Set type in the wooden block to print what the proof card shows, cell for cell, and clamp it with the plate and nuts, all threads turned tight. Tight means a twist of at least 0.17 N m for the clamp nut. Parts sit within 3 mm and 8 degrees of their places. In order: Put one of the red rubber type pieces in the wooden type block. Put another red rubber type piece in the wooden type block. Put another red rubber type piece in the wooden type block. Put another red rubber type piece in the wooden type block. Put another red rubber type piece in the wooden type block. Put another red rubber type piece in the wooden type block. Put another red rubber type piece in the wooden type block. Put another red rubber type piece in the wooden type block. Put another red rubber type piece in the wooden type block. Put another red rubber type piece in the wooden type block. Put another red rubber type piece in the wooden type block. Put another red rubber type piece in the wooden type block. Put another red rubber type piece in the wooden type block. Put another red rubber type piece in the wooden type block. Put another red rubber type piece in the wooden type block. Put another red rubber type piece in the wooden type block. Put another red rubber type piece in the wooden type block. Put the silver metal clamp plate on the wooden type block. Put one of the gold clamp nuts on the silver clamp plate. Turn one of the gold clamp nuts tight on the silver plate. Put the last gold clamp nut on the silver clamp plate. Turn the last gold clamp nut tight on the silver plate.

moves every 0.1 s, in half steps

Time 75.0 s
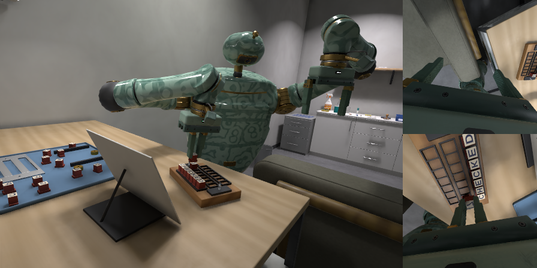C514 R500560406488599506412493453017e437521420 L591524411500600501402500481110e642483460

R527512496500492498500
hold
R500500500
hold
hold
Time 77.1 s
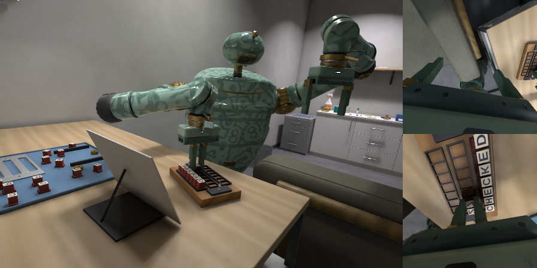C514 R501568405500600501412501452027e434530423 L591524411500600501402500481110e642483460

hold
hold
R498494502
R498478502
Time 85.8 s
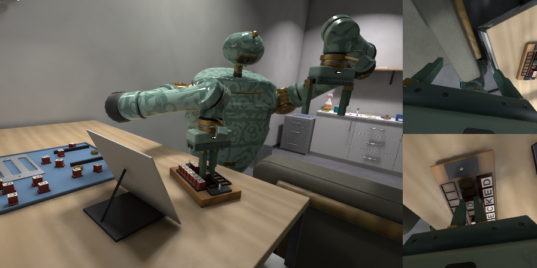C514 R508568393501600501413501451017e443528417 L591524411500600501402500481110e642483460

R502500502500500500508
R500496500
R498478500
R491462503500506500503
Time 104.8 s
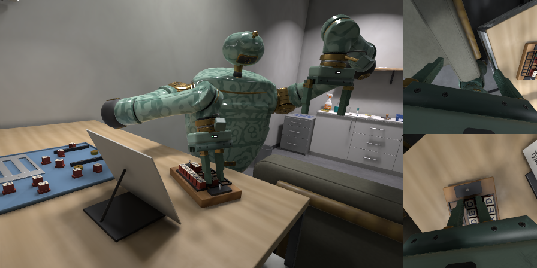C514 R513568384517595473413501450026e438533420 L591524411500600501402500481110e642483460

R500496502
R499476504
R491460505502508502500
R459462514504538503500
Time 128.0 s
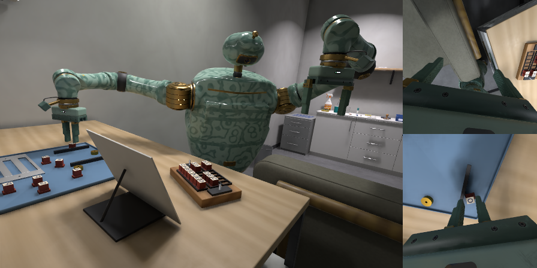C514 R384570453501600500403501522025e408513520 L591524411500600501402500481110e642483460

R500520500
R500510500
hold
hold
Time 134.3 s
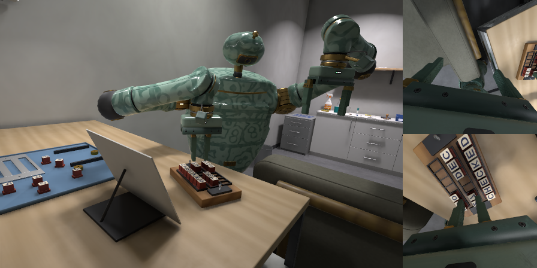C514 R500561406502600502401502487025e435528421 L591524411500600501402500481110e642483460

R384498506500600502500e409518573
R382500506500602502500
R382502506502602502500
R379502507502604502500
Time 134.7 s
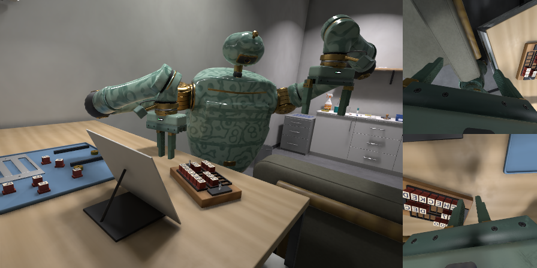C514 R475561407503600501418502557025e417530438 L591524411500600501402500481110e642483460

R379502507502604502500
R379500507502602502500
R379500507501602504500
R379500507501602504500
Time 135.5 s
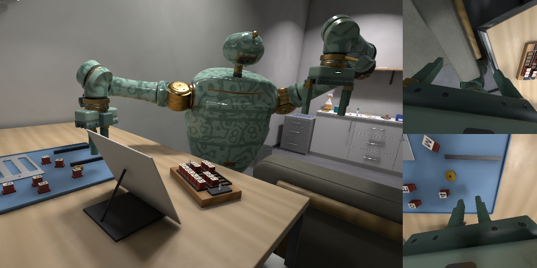C514 R425562410501600500552499585025e401516476 L591524411500600501402500481110e642483460

R381502508502602502500
R383510508502594502500
R390518507502582502500
R414522507500558502500
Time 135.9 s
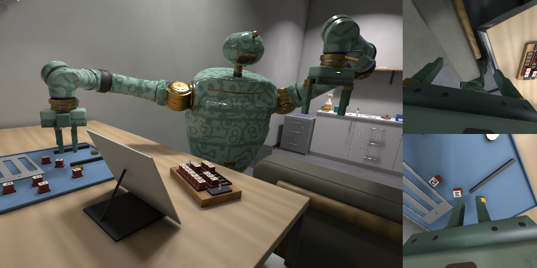C514 R402564412502600501593498536025e401513483 L591524411500600501402500481110e642483460

R442522505500534502500
R471514502
hold
hold
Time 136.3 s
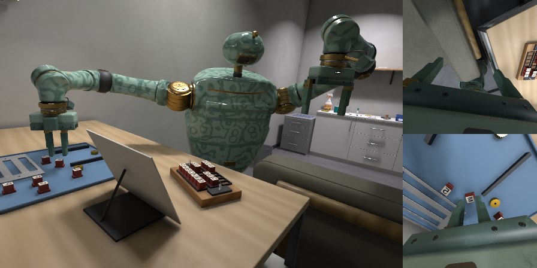C514 R396567412501600501596499527025e401513483 L591524411500600501402500481110e642483460

hold
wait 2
R500506500
R500514500500498500500e499510496
R500522500
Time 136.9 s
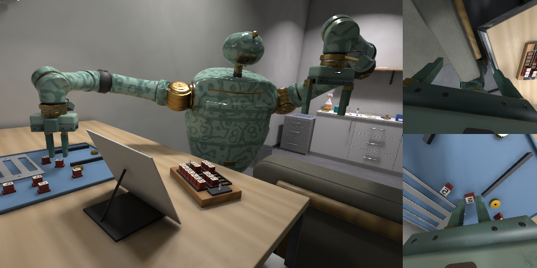C514 R396568412501600501596499528025e401513483 L591524411500600501402500481110e642483460

R500526500
R500520502
R500510502
hold
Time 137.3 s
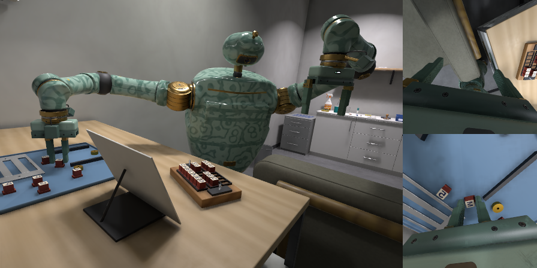C514 R396572412501600501596499528025e401514483 L591524411500600501402500481110e642483460

hold
R500498500500500500488
hold
hold
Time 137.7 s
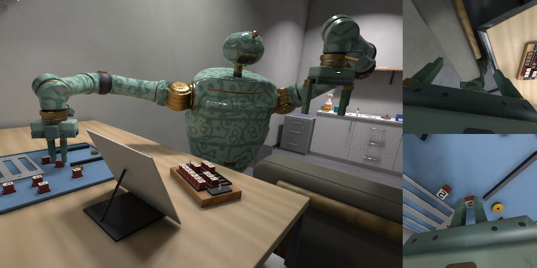C514 R396572412501600501596499528017e401514483 L591524411500600501402500481110e642483460

hold
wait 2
R500480502
R506458501500496500500
R529442498500478500500
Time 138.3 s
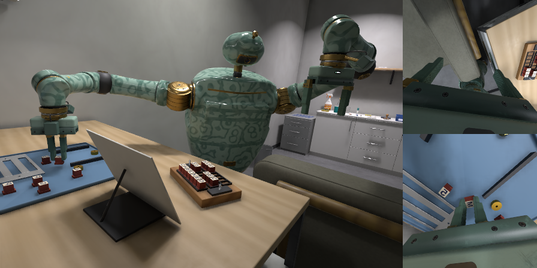C514 R396568412501600501596499529017e401514483 L591524411500600501402500481110e642483460

R558438495500454500500
R588450494500430498500
R607468491500414498500
R617484490499406496500
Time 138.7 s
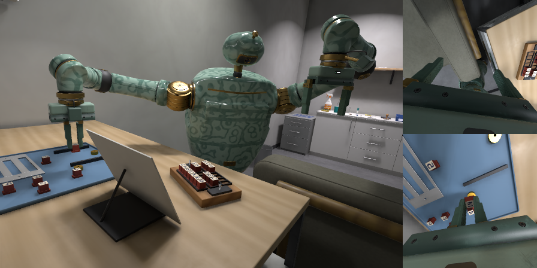C514 R413558410500600501572499569017e401512480 L591524411500600501402500481110e642483460

R617494492499404494500
R617500492501404492500
R617500490501404494500
R617500490501404494500
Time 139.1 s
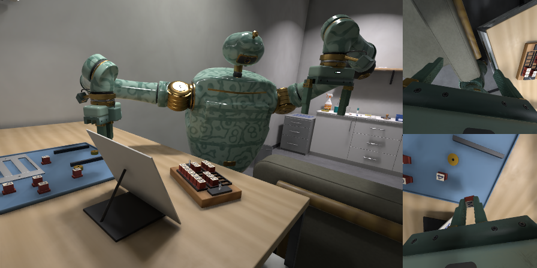C514 R437558408503600502510498599017e402518469 L591524411500600501402500481110e642483460

R617498492503404494500
R617498492505404495500e540550401
R615498492503404496500e550522403
R615498492502404498500e555498407
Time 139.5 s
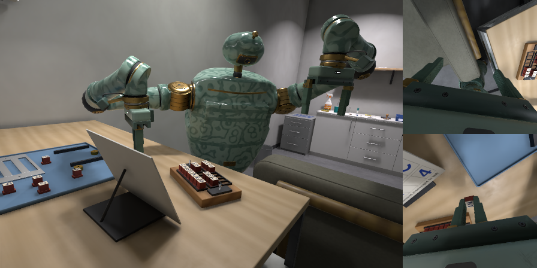C514 R461558406502600507443496582017e411528448 L591524411500600501402500481110e642483460

R614498494502404498500e563482411
R612498494504404499500e570478414
R610498493504404499500
R611500491504404499500
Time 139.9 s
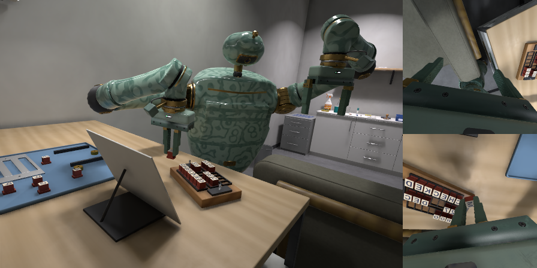C514 R485557404496599510404494526017e426524429 L591524411500600501402500481110e642483460

R611500491504406501500
R611506491504414501500
R605512492502426500500
R580518492500450498500
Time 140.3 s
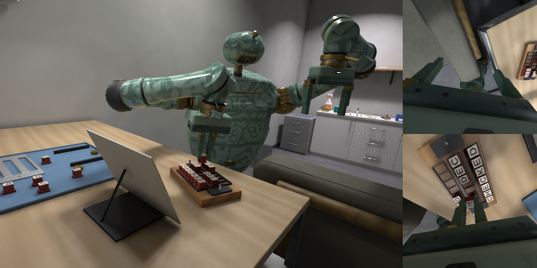C514 R508559402489599508407492464017e446519416 L591524411500600501402500481110e642483460

R554516494500472498500
R527512498500488498500
hold
hold
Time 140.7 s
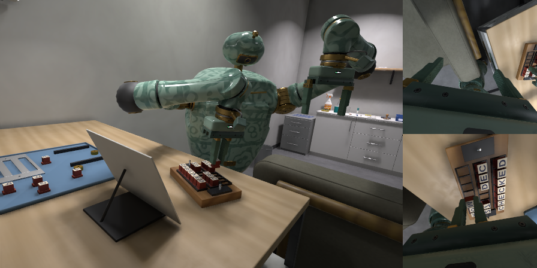C514 R515561401488599507413493452017e453520413 L591524411500600501402500481110e642483460

hold
hold
R500500502
R498504502
R498516502
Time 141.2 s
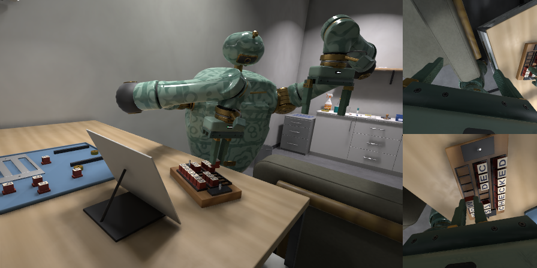C514 R515561401489599507413493452017e453520413 L591524411500600501402500481110e642483460

R498528502
R500524502
R502512502
R504504503
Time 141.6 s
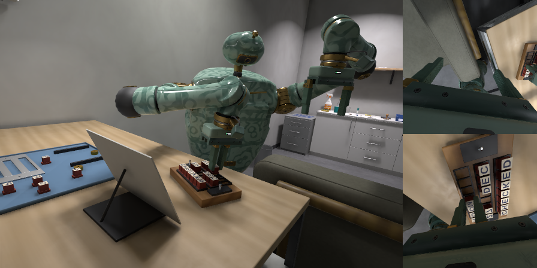C514 R515566401489599507412493452017e452523413 L591524411500600501402500481110e642483460

R504504501498500498500
R500508500494500485500
R498512502490500476500
R498512502491502482500
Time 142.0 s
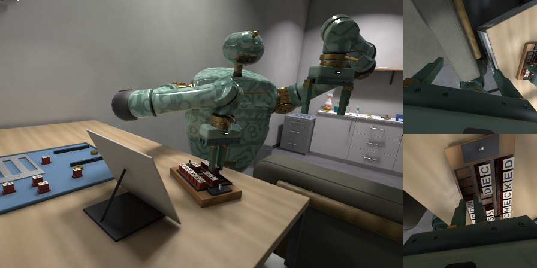C514 R515567401498600502412499452017e448527415 L591524411500600501402500481110e642483460

hold
R500502502500500498500
hold
hold
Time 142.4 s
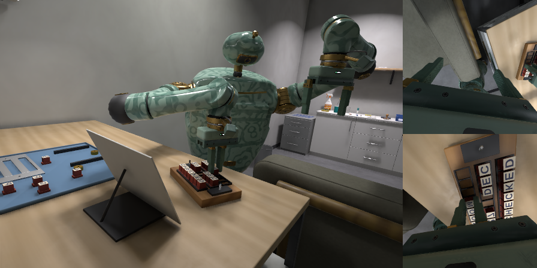C514 R514568402501600501412501453017e446529416 L591524411500600501402500481110e642483460

R502500502500500500510
R502500502500500500508
hold
hold
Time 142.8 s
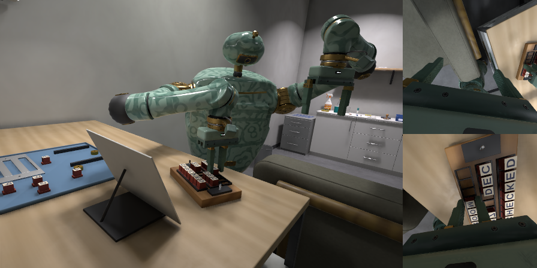C514 R515568402501600501412501452025e446529416 L591524411500600501402500481110e642483460

R498494500
R496476501500502500500
R488460502500510500500
R449462504500540500500e461492518
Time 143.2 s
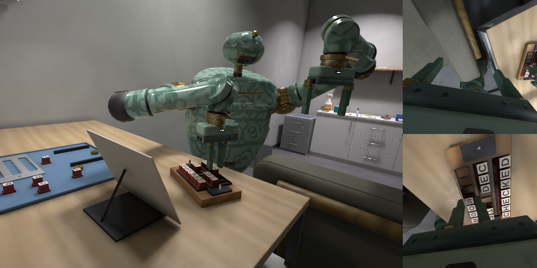C514 R514564402501600501411501455025e445526416 L591524411500600501402500481110e642483460

R404476507500572500500
R375492511502592500500
R367498511502600500500
R363500511500604500500
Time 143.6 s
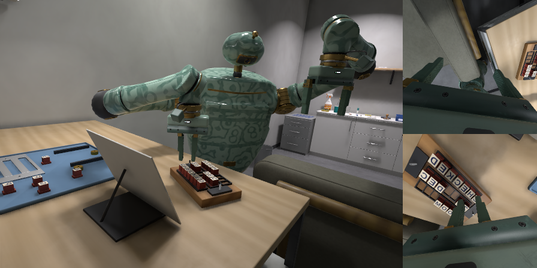C514 R490561404502600500401502515025e426528428 L591524411500600501402500481110e642483460

R363500511500606502500
R363500511502604502500
R362500513502604500500
R360500512502604502500
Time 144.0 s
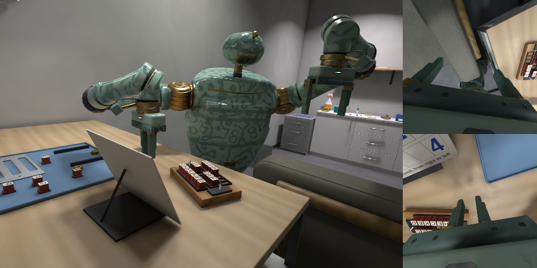C514 R462561406502600500439502579025e409527451 L591524411500600501402500481110e642483460

R361500510502604502500
R366504503502604502500
R371508496500602502500
R384516476502600502500
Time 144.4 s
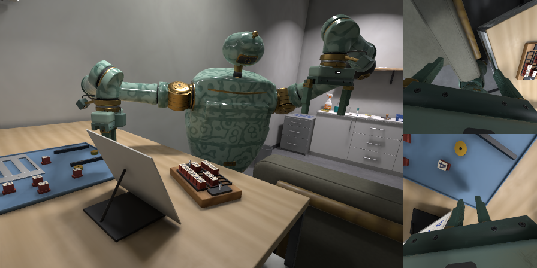C514 R434562407501600500510500600025e402519470 L591524411500600501402500481110e642483460

R402522456502594502500
R431526453502574500500
R458520461502548500500
R481510477500524502500
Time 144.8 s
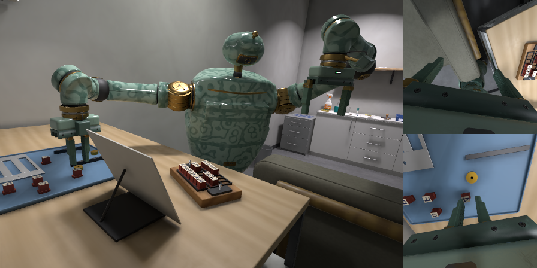C514 R418566398502600501560498580025e403521467 L591524411500600501402500481110e642483460

R495504491500508502500
hold
hold
R502506500500498500500
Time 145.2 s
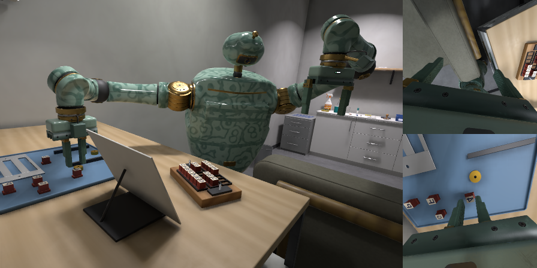C514 R417567397501600501563499578025e403521466 L591524411500600501402500481110e642483460

R502514500
R500522500500498500500
R500526500
R500518502
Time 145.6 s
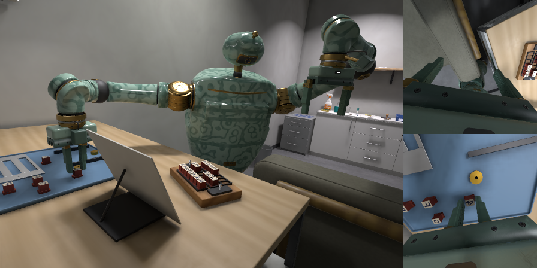C514 R417572397501600501562499578025e403522466 L591524411500600501402500481110e642483460

R500510502
hold
hold
hold
R500498500500500500488
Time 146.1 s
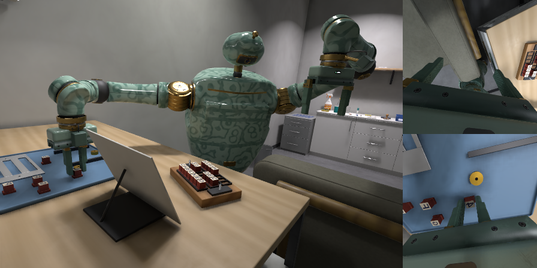C514 R417572397501600501562499578025e403522466 L591524411500600501402500481110e642483460

hold
hold
hold
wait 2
R502476502
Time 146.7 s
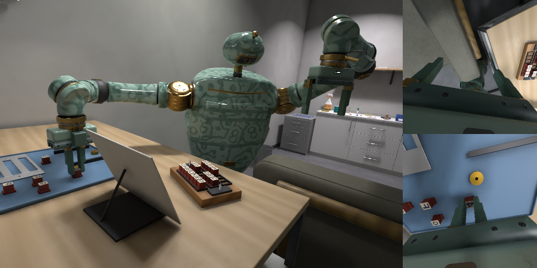C514 R417572397501600501562499578017e403522466 L591524411500600501402500481110e642483460

R505454505498496500500
R527442522500472500500
R557442539500444500500
R586454548500420500500
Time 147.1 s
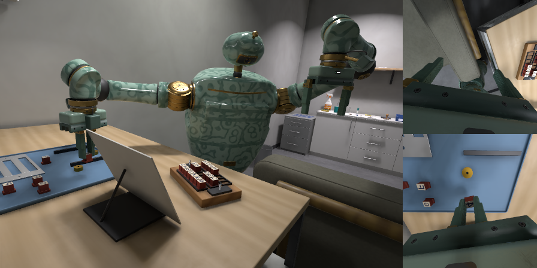C514 R425561402500600500539500592017e402520468 L591524411500600501402500481110e642483460

R605468543500406498500
R620482521503400494500
R628492496505400495500e531538410
R633498481505400495500e546540390
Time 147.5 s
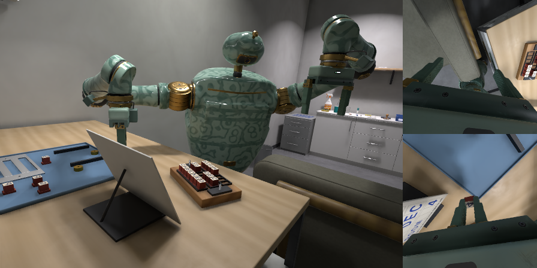C514 R450558405501600503468498595017e405524459 L591524411500600501402500481110e642483460

R634498475505402497500e561524384
R634498475505404497500e568504391
R632496474505404497500e577482397
R629498476506402499500e588476403
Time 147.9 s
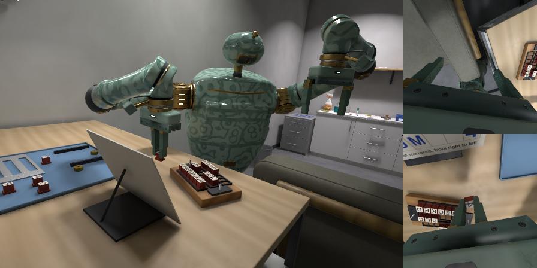C514 R478557399499600508414495551017e420525435 L591524411500600501402500481110e642483460

R628500474506402499500
R630500474504402499500
R627500476504406501500
R623506475504414501500
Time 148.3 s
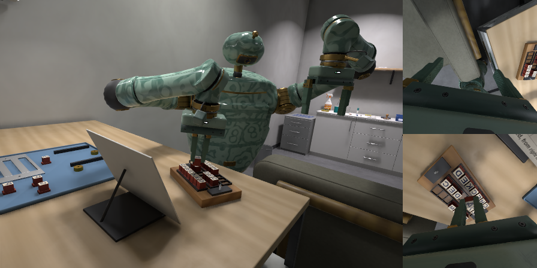C514 R505557393491599509402493483017e442519417 L591524411500600501402500481110e642483460

R615512476502424500500
R588516482500448498500
R559516487498470498500
R530512493
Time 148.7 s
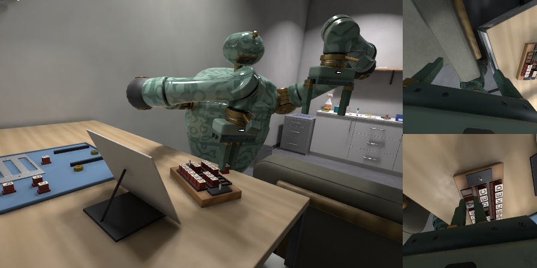C514 R521560389488599506413493452017e461516411 L591524411500600501402500481110e642483460

hold
hold
hold
R500502502
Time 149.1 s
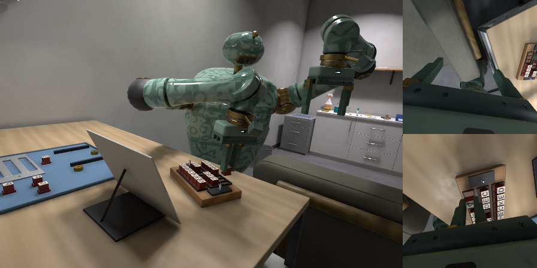C514 R522561389489599506413493452017e462517411 L591524411500600501402500481110e642483460

R499508504500502500500
R499518504
R500526502
R500522502
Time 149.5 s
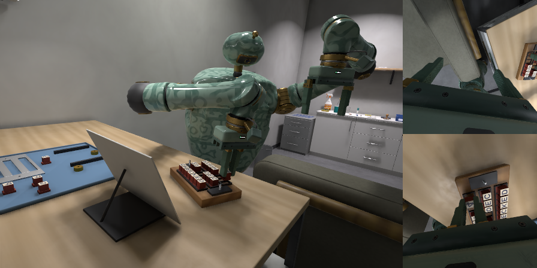C514 R522565389489599506412493453017e461519410 L591524411500600501402500481110e642483460

R500512502
R502504500
R504504499498500498500
R502508500494500487500
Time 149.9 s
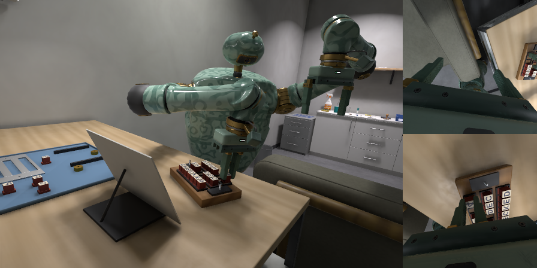C514 R522566389490599506412494453017e461521410 L591524411500600501402500481110e642483460

R498512502488500476500
R498512502491500480500
hold
R500506502
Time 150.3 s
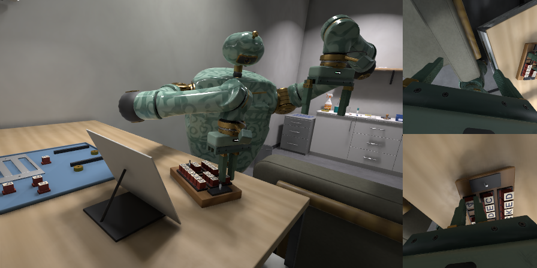C514 R522568389501600500412501453017e455526412 L591524411500600501402500481110e642483460

hold
R500500502500500500510
R502500502500500500508
R500496502
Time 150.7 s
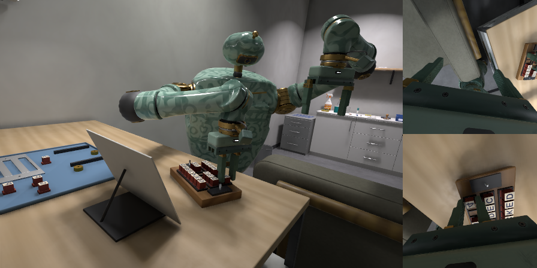C514 R522568389501600500412501453025e455526412 L591524411500600501402500481110e642483460

R498478502
R489460502500500500529
R454462511500498500500
R412474518500494500500e420492532
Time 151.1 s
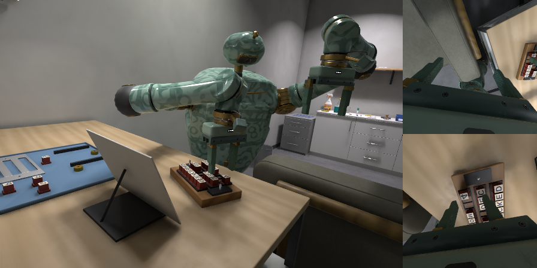C514 R515562391501600500412501452054e451522413 L591524411500600501402500481110e642483460

R381488524500492500500e397500548
R372496526502490500500
R370500528502490500500
R370498528502492502500
